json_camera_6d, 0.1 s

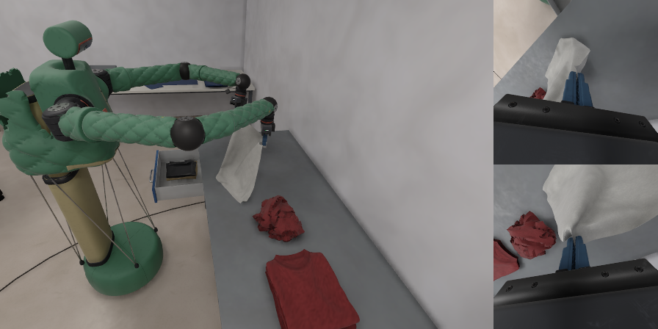R 93 -116 1328, -6 81 59, 1 -59 81, 2. L -66 -288 1506, -21 90 39, 56 -21 80, 2. Base. Camera 1814, 5 -81 -58
{"right": {"position": [0.093, -0.116, 1.328], "rotation": [-0.998, -0.050, -0.026, 0.009, -0.589, 0.808], "gripper": 0.002}, "left": {"position": [-0.066, -0.288, 1.506], "rotation": [-0.798, -0.391, 0.459, 0.564, -0.213, 0.798], "gripper": 0.002}, "base": [0.000, 0.000, 0.000]}

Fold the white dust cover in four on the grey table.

{"right": {"position": [0.095, -0.130, 1.300], "rotation": [-0.990, -0.122, 0.070, 0.129, -0.576, 0.807], "gripper": 0.003}, "left": {"position": [-0.047, -0.304, 1.493], "rotation": [-0.704, -0.438, 0.559, 0.683, -0.199, 0.703], "gripper": 0.000}, "base": [0.000, 0.000, 0.000]}
